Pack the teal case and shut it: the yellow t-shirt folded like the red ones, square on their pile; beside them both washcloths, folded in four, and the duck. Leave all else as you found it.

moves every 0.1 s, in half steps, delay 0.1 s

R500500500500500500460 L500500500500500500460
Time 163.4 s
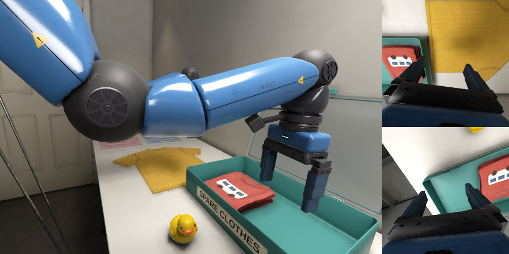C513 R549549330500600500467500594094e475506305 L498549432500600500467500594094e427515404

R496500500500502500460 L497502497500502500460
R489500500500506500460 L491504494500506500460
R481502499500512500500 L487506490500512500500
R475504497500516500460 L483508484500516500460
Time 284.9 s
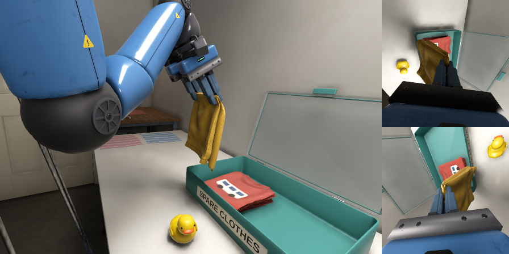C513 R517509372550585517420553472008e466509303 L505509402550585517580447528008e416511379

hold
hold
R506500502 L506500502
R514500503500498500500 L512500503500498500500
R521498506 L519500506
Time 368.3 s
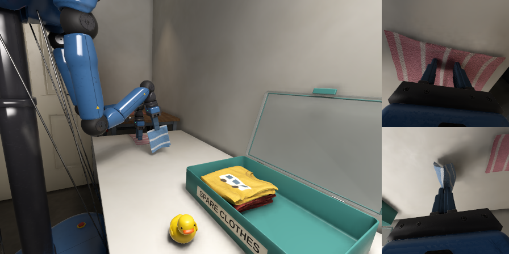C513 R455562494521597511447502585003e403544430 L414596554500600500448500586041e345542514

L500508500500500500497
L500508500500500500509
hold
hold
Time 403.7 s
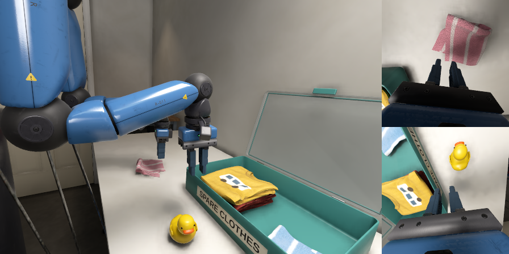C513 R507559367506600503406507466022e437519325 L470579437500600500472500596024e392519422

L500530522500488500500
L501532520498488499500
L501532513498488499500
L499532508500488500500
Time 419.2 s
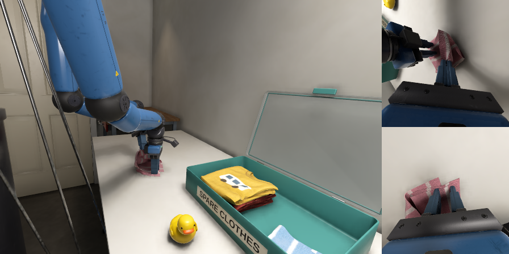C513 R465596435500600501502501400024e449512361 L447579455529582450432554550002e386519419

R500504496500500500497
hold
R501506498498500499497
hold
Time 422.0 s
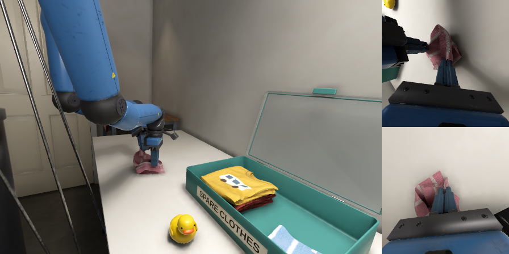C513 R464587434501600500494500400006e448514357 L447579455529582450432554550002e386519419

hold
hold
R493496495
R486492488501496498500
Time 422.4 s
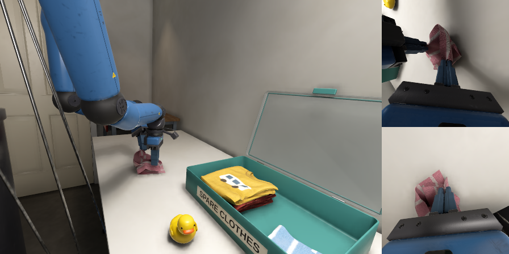C513 R464586434500600499493499400006e448514357 L447579455529582450432554550002e386519419

R477492482501492498500
R470496479500492500500
R469498481500492500500
R469504481500490500500
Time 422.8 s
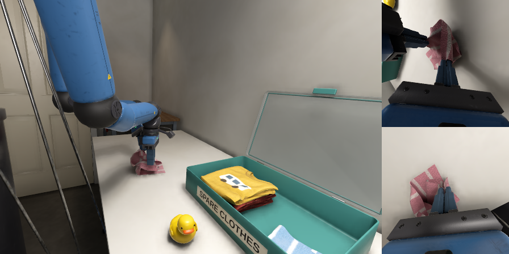C513 R460585431501600500498500400006e446515353 L447579455529582450432554550002e386519419

R469510485500490500500
R471516486500490500500
R476516490500492500500
R481514493499494502500
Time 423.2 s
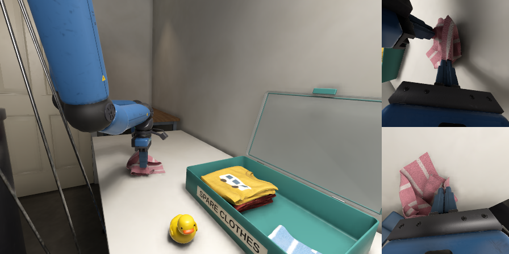C513 R453587427501600500505500400006e444516348 L447579455529582450432554550002e386519419

R490508494
hold
hold
hold
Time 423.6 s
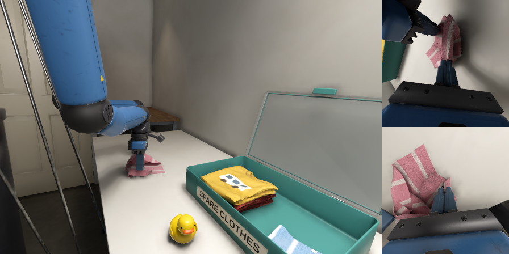C513 R451589426500600500508500400006e444517348 L447579455529582450432554550002e386519419

hold
hold
R499498502502498501524
hold
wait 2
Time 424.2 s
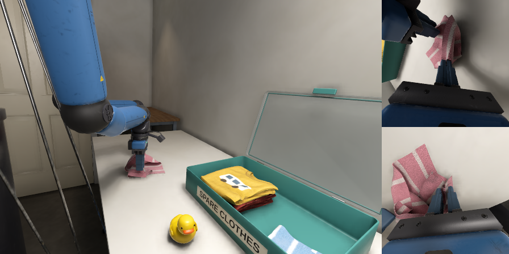C513 R450589426500600500509501400023e444517347 L447579455529582450432554550002e386519419

R500492500
R502480501498498499500
R504470501500494500500
R507464505500492500500
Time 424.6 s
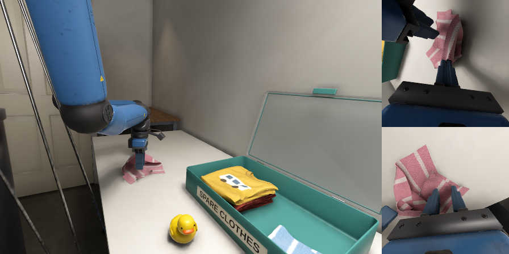C513 R451586426500600500510500401030e444517347 L447579455529582450432554550002e386519419

R512470507500494500500
R517476511500492500500
R526482517500492500500
R532486522500492500500
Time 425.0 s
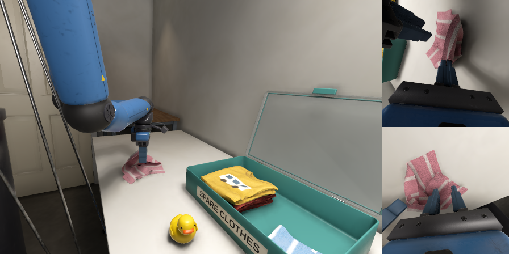C513 R454580428500600500516500401030e444517348 L447579455529582450432554550002e386519419

R538490524500492500500
R538494524500494500500
R536502523501494498500
R532508522501492498500
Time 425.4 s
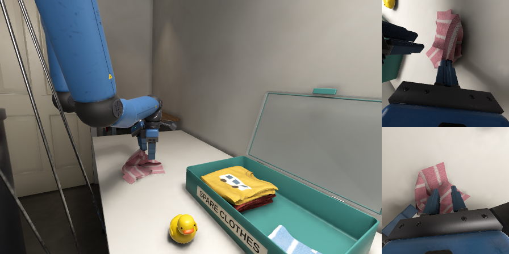C513 R462578433500600500521501402030e447515354 L447579455529582450432554550002e386519419

R530514521500492500500
R527520518500494500500
R521518513500496500500
R513512510500496500500
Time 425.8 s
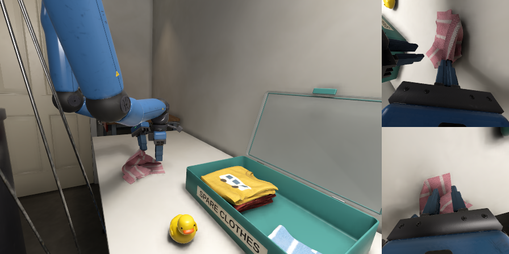C513 R468582438500600500526500404030e450513360 L447579455529582450432554550002e386519419

R507506505
R502502501
hold
hold
R498508499
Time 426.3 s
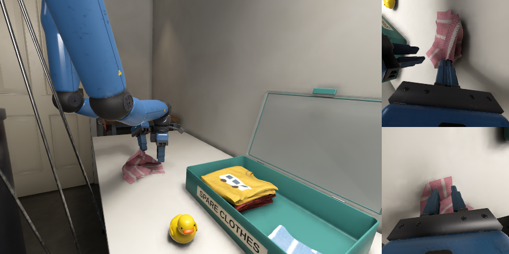C513 R470583439500600500528500404030e451512362 L447579455529582450432554550002e386519419

R498518499
R500526500
R500530500
R500532500501500498500
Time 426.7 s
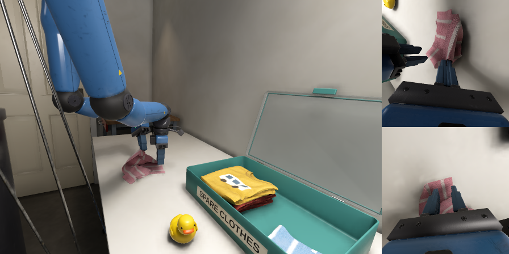C513 R470587438500600500528500404030e451512363 L447579455529582450432554550002e386519419

R498532499
R498528499
R498522499
hold
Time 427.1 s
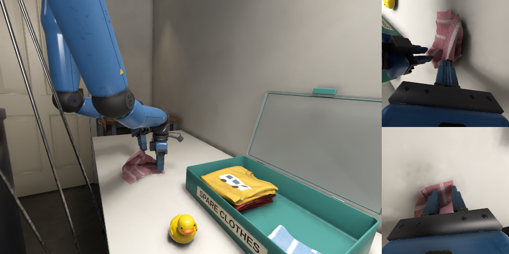C513 R469594438501600500528500404030e451511364 L447579455529582450432554550002e386519419

R500502500
hold
R500500500
hold
R500502500
R500506500
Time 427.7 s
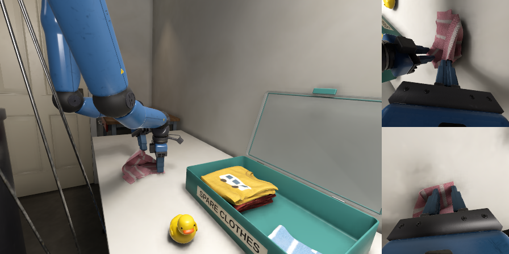C513 R469595439501600500528500404030e451510365 L447579455529582450432554550002e386519419

R500508500
R500508500
R500506500
R499508497
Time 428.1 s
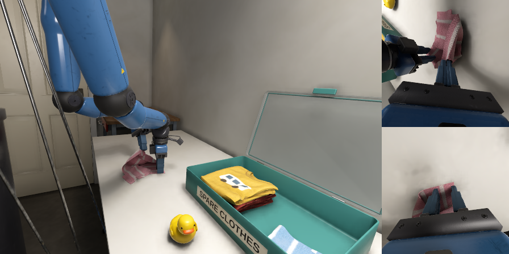C513 R469596439501600500528500404030e451510366 L447579455529582450432554550002e386519419

hold
R501506498
hold
hold
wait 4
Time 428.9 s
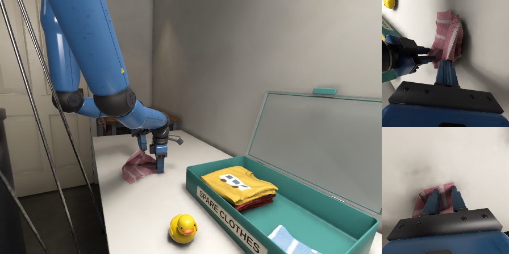C513 R469596439501600500528500404030e451510366 L447579455529582450432554550002e386519419

hold
R499506497500500500497
R499506497500500500496
R499506497500500500508
hold
R499506497500500500497
hold
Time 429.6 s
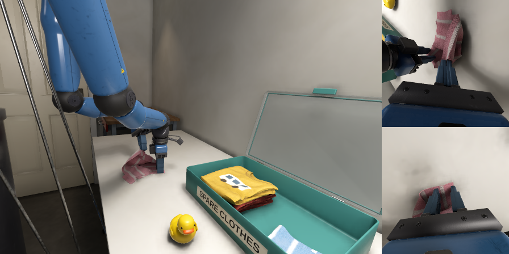C513 R469596439501600501528500404028e451510366 L447579455529582450432554550002e386519419

hold
hold
R501506498499500502497
hold
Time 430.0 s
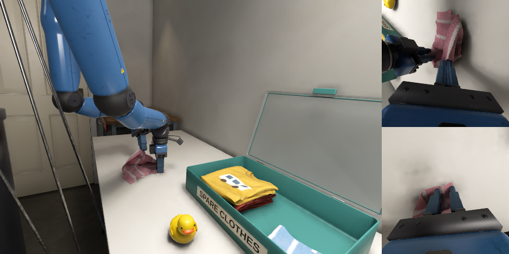C513 R469596439501600501528500404021e451510366 L447579455529582450432554550002e386519419

R499506497500500500497
hold
R499506497500500500497
hold
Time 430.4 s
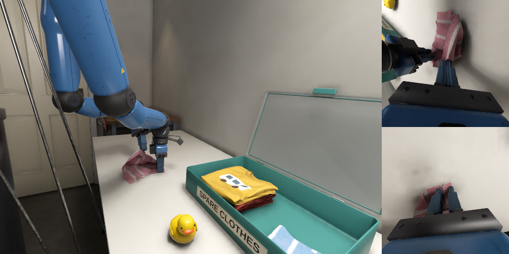C513 R469596439501600501528500404015e451510366 L447579455529582450432554550002e386519419

R499506497500500500497
hold
R499506497500500500497
hold
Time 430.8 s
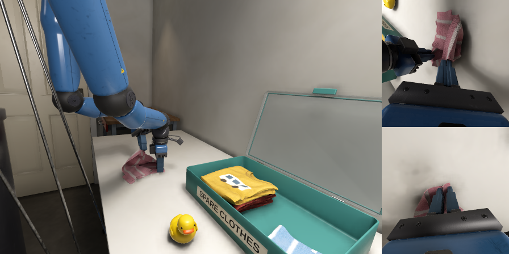C513 R469596439501600501528501404009e451510366 L447579455529582450432554550002e386519419

R499508497500500500497
hold
R499506497
hold
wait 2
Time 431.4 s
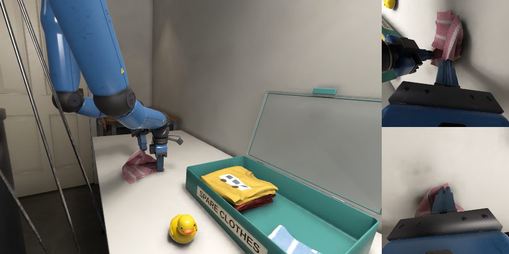C513 R469596439501600501528501404003e451510366 L447579455529582450432554550002e386519419

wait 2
R500502496500500500497 L501498503503502499504
R500498494 L501494503503504499500
R503490493 L501492503505508498500
R502482494500498500504 L500488504509510495500
R501476492499496497500 L500486504509512495500
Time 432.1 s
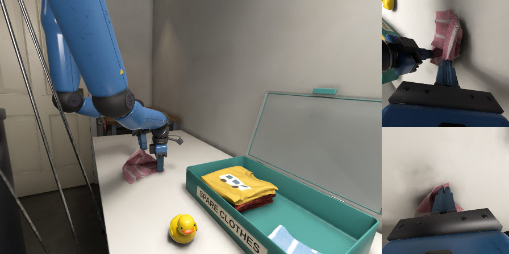C513 R470596438501600501528501404003e451511364 L447578456528583451435554553002e386519419

R502472490 L500484506509514493500
R502468490501498498500 L501480507512516492500
R504464491501498498500 L501478509515518491500
R503462488501496498500 L501476509516520492500
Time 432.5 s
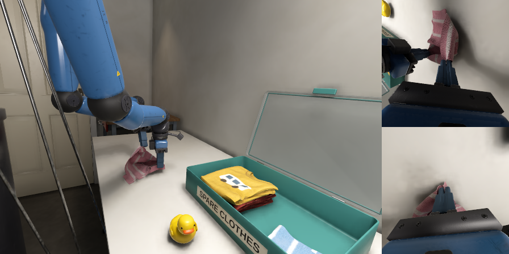C513 R470589436502600501530500405003e450513360 L447574457528585455443552564002e385519418

R503460488501496496500 L501474507516522492500
R503460486501496496500 L502474505515522491500
R503460488 L502474505515520491500
R501460487501498498500 L503474503517520490500
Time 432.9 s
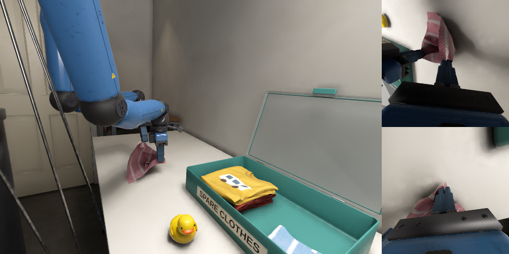C513 R471581434505600503533501405003e449514355 L448569459527588461458547578002e385519417

R501458487501496496500 L503472503517522490500
R502458486502494494500 L503472503519524490500
R503458486503496493500 L502472501521526491500
R501458487503496493500 L503470499523526492500
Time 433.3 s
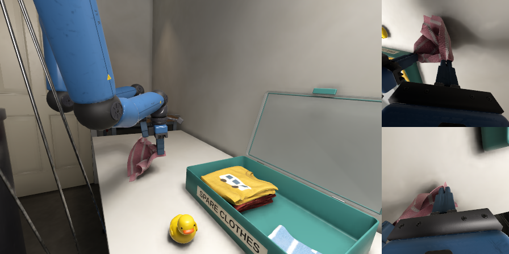C513 R471571431507600504535501406003e448516351 L448563460528591469476538589002e383519415

R500458485503496493500 L502468501523526492500
R500458485504496491500 L501468503523526492500
R500460485504496491500 L501468503523526492500
R502460486501496492500 L501468503523524492500
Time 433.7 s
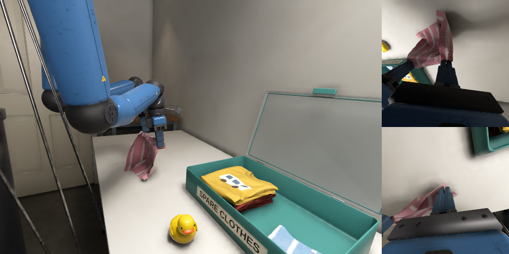C513 R471562428513599508538502408003e446517346 L449556460529593479497523597002e381518413

R502460484501496492500 L501468503523524492500
R500462483501494492500 L500468504525524493500
R500464483500494489500 L498470506524526494500
R502466484500496489500 L497470507524524494500
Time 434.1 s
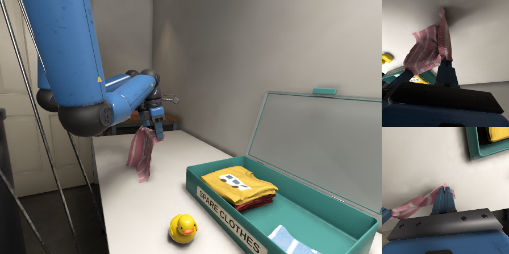C513 R471552426518598512541504409003e445518343 L450549459532594488517507598002e378518411

R502468486499498491500 L497470507525522497500
R502470484499498491500 L497470507527522498500
R502470484498498488500 L495470507525522497500
R502472484498498488500 L495472507524522499500
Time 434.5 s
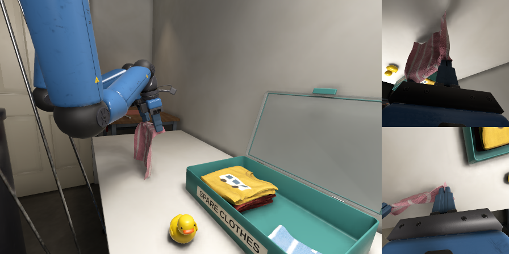C513 R470544424524596516544504410003e444518341 L450543459534594497536490593002e376517410

R502474484497498490500 L494474509524520499500
R502478486497498492500 L494476509522518498500
R503480486497498492500 L494478509520514499500
R503484486497498492500 L494482509517512500500
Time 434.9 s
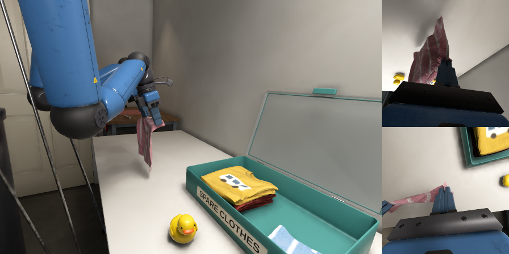C513 R470538423529594519546504411003e443518341 L449537458537593504551476583002e373517408

R503488486496498494500 L494486509515510500500
R503494488496500494500 L496488509513506499500
R502494494 L498492506511504500500
hold
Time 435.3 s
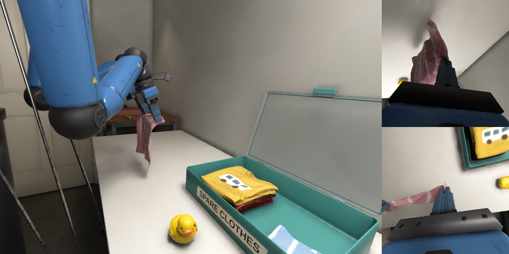C513 R470534422533592520547503412003e443518340 L449534458539592509558468575002e371516407

hold
L498500506
hold
hold
